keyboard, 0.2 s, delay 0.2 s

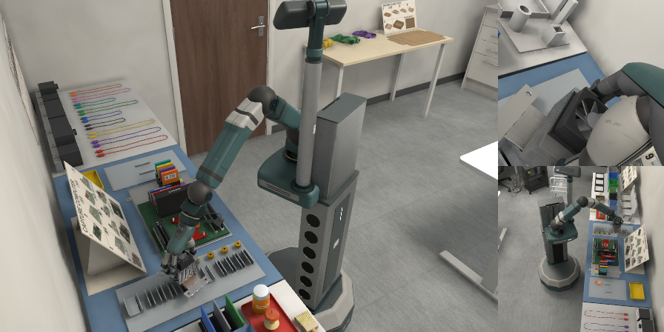R -214 952 846, 0 100 0, -64 0 -77, 77, tips 15 3 125, 24 98 127, 6 92 125. Base. Camera 1064, 0 57 82, 100 1 0

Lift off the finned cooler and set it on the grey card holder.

> d1 f14 x15
